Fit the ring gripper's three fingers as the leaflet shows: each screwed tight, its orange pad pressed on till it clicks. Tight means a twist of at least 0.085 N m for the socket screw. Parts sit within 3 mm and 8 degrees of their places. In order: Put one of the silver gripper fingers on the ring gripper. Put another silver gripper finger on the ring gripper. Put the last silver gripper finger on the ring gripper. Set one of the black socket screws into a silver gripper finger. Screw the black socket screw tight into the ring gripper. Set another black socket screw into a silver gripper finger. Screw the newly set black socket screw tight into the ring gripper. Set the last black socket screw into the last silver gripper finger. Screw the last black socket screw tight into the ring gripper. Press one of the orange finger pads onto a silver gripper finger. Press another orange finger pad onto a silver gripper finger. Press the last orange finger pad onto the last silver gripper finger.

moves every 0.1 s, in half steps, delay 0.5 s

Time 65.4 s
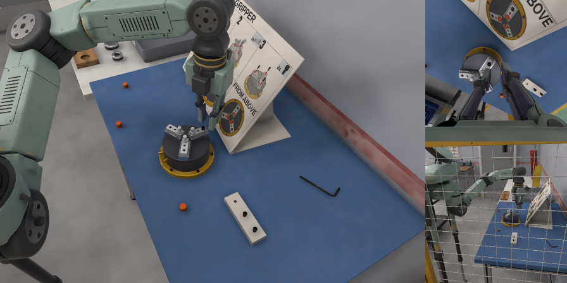C549 R502616366501600500587500451023e417580383

R548538405498560499500
R535540428498542499500
R525540448498526499500
R513528477
R505518494
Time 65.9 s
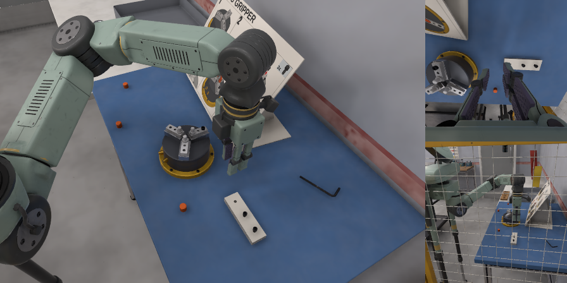C549 R516622339500600501545501411028e439583382

R500508500
hold
R500500500500500500500
hold
hold
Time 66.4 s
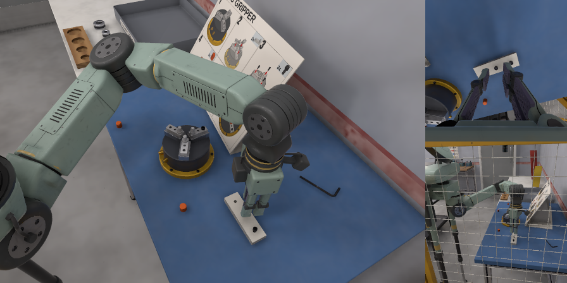C549 R524632322500600500513500401028e455588378

R500514500500500500491
R502530501
R500538503
R500538503
R500526500
R500514500
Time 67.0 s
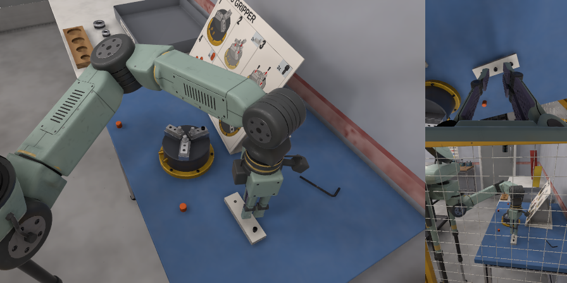C549 R524633322500600500513500401028e455589378

hold
hold
R500500500500500500488
hold
hold
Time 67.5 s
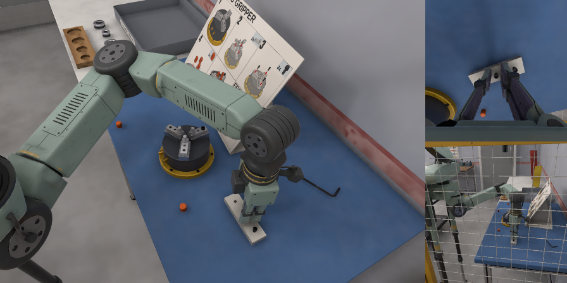C549 R525642323500600500513500401019e455593379

hold
hold
hold
hold
hold
R500484500
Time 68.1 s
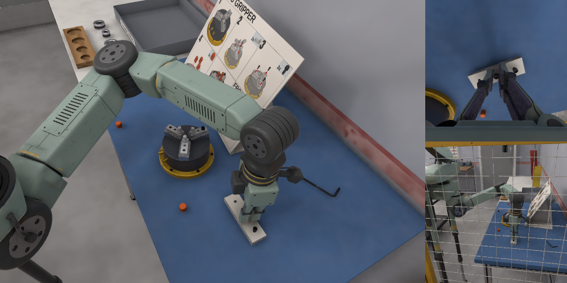C549 R525642323500600500513500401009e455593379

R498464503
R486438512
R469422527
R449422547
R428434564e411470520
R418452573e390470519
